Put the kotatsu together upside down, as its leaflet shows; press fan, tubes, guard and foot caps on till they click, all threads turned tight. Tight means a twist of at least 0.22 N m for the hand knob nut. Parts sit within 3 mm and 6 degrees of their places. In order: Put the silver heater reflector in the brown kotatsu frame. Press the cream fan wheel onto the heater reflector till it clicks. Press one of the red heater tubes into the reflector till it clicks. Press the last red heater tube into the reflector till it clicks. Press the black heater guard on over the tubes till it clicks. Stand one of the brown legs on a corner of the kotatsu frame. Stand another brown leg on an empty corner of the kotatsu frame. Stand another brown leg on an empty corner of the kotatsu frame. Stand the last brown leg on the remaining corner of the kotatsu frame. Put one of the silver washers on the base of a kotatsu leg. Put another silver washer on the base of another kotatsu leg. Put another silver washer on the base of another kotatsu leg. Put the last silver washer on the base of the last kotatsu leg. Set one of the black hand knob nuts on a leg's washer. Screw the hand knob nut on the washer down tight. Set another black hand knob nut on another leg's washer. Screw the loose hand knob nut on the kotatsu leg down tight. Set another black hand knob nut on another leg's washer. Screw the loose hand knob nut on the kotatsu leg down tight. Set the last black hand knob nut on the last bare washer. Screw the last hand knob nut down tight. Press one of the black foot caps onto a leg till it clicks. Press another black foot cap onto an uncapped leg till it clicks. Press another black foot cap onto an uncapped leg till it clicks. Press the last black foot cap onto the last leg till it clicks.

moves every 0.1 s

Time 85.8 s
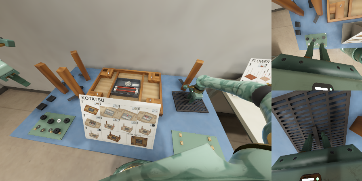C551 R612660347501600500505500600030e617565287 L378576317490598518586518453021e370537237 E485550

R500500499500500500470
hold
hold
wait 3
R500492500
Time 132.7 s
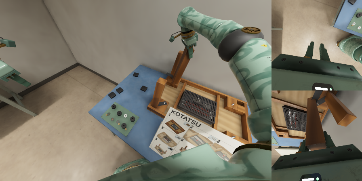C551 R591581384545589498505500600044e580534314 L378577317490598518586518453021e370537237 E485550

B464469490
B470474492
B476479494
B482485495
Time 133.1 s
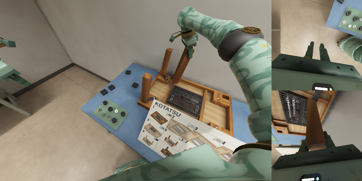C551 R591581384545589498505500600044e581534313 L378576317490598518586518453021e371537237 E485550

B490491497
B495495499
B494494499
B488488497
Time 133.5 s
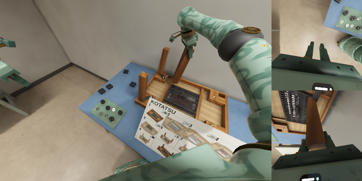C551 R591581384546589497505501600044e581534313 L378577317490598518586517453021e371537236 E485550

B482481495
B476474493
B471470492
B467465491
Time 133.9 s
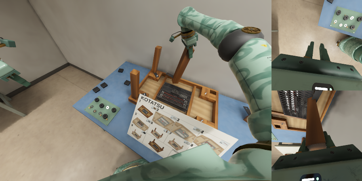C551 R591581384545589497505500600044e581534313 L378577317490598518586518453021e370537237 E485550

B464463490
B462461490
B462461490
B464462490
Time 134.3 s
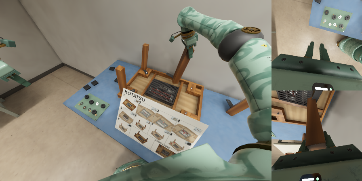C551 R591581384545589498505500600044e580534314 L378577317490598518586518453021e370537237 E485550

B466464490
B469467492
B473472493
B478478494
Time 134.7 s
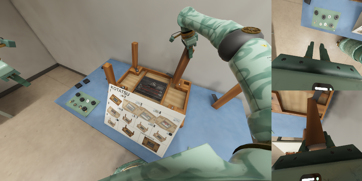C551 R591581384545589498505500600044e580534314 L378577317490598518586518453021e370537237 E485550

B485484496
B492491498
hold
hold
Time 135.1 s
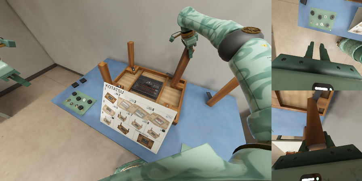C551 R591581384545589497505500600044e580534314 L378577317490598518586518453021e370537237 E485550

hold
hold
hold
hold
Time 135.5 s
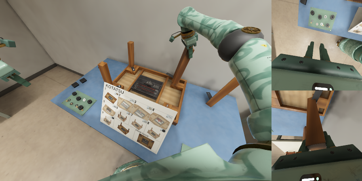C551 R591581384545589498505500600044e580534314 L378577317490598518586518453021e370537237 E485550

hold
hold
hold
R503498500500496500500
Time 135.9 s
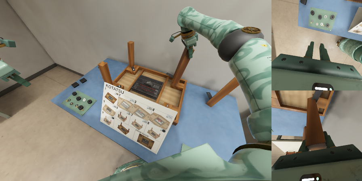C551 R591581384545589498504500600044e581534314 L378577317490598518586518453021e370537237 E485550

R507498502500490500500
R513498507501482500500
R519498511501475501500
R523498513500469501500
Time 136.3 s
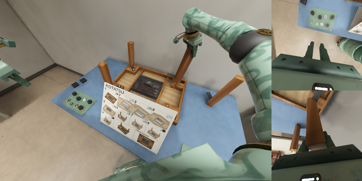C551 R597581387544589511476500597044e589534311 L378577317490598518586518453021e370537237 E485550

R524498513500467500500
R523498514501466500500
R523498514501465500500
R523497514501466500500
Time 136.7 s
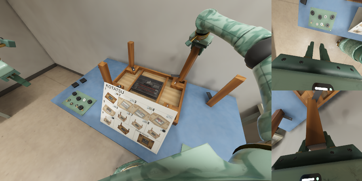C551 R607581393534589530433500574044e600536306 L378577317490598518586518453021e370537237 E485550

R521498513501468500500
R517501511501474500500
R512506507500481500500
R507514503500490500500e503504498
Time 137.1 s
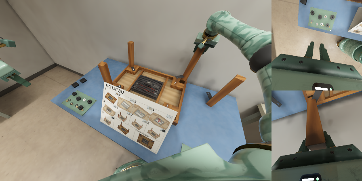C551 R613583398522589540412500548044e604539303 L378577317490598518586518453021e370537237 E485550

R502519501500496500500
R500513500500499500500
R499504499
hold
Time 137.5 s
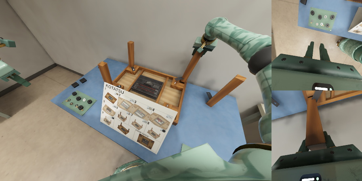C551 R613588398521589540412500547044e604540303 L378577317490598518586518453021e370537237 E485550

hold
hold
R500498499
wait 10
R499501500
R498504501499500499500
R498507501
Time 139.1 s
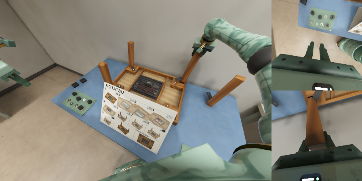C551 R613589398521589540412500547044e603541304 L378577317490598518586518453021e370537237 E485550

R499507500
R500507499
R500506499
hold
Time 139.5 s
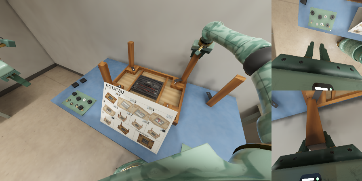C551 R613592399522589540412501547044e603542304 L378577317490598518586518453021e370537237 E485550

hold
hold
hold
R500502498
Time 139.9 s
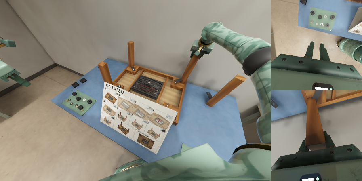C551 R613593399522589539412501547044e602543304 L378577317490598518586518453021e370537237 E485550

R500507499
R500512499
R500514499500500500504
R500512499
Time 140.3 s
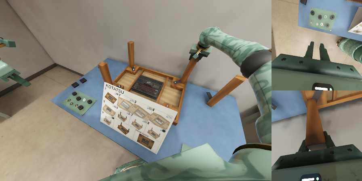C551 R613599399522589540412501547044e602545304 L378577317490598518586518453021e370537237 E485550

R500509499
R500504499
hold
hold
R500499499500500500518
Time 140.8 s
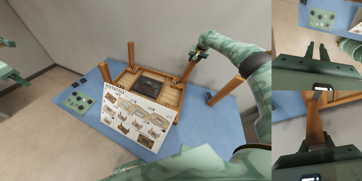C551 R613601399522589540412501547044e602546304 L378577317490598518586518453021e370537237 E485550

hold
hold
hold
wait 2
R499495497
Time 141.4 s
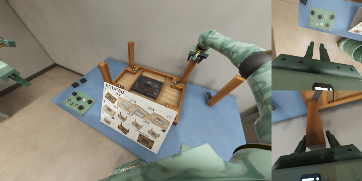C551 R613601399522589539412501547062e602546305 L378577317490598518586518453021e370537237 E485550

R497490495
R496481491
R495475488
R494473487
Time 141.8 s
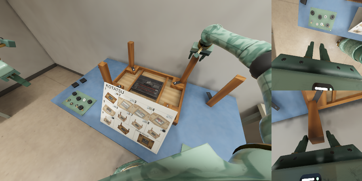C551 R611593395522589540412501547062e607543301 L378577317490598518586518453021e370537237 E485550

R495475489
R498473492499501500500e505486496
R502471492499505501500
R511479484497515502500
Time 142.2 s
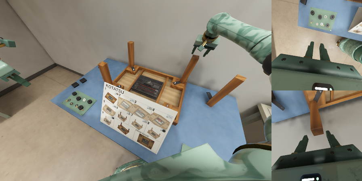C551 R611582391523589538414500551062e610538299 L378577317490598518586518453021e370537237 E485550

R522492474494526504503
R533499464493538507500
R538501457493545509500
R539500453493549510500
